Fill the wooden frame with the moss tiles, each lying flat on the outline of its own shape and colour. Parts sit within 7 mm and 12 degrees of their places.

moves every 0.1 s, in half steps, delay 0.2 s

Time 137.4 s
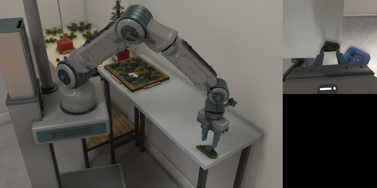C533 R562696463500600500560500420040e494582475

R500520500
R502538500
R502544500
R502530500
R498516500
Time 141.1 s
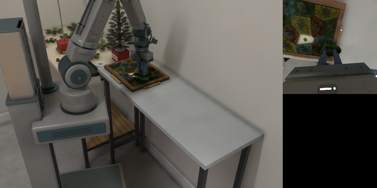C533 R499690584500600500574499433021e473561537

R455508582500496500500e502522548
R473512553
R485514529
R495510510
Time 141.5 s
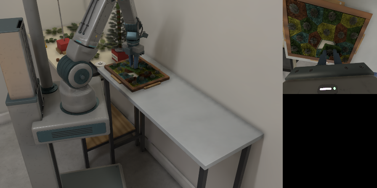C533 R487691607500600500576500435021e473565549

hold
hold
hold
R500516500
R500532500
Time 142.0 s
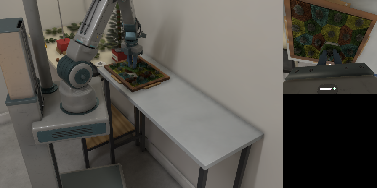C533 R486693609500600500576500436021e473568552

R500538500
R502532498
R500526498
R500520500
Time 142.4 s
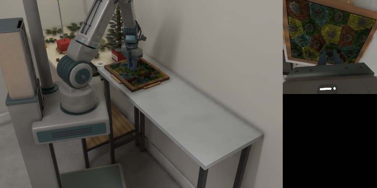C533 R486698609500600500576500435021e475570555

R500510500
hold
hold
R500500500
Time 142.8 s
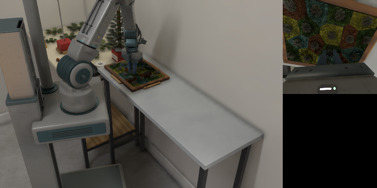C533 R486702609500600500576500436021e476572557

hold
R500500500500502500509
R500498500
R500490500
R500476500
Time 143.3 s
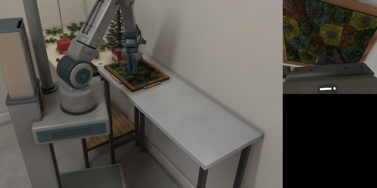C533 R486702609500600500576500435030e476572558

R500454498
R498426498
R494406497500500500525
R489394493
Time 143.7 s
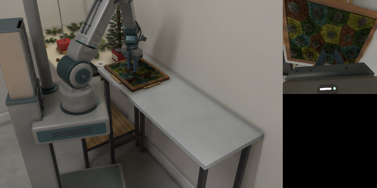C533 R486696609500600500576500435030e475570555

R485396489500500502530
R483402489
R485420489
R489442493
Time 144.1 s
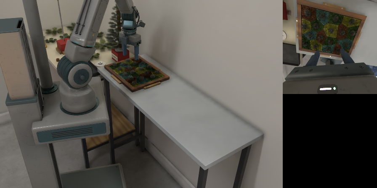C533 R483675607500600500576501435070e466560544

R495466494
R498486498
hold
hold
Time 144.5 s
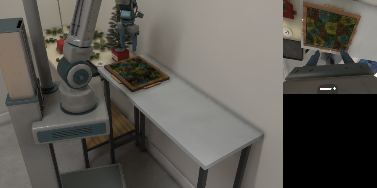C533 R482664606499600500576501435070e459556537

hold
hold
hold
hold
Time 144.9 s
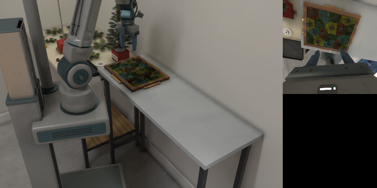C533 R482664606499600500576501435070e459556537

hold
hold
hold
hold
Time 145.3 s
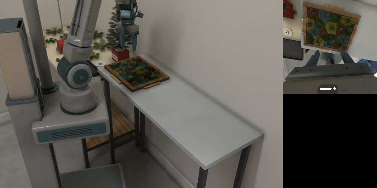C533 R482664606499600500576501435070e459556537

done
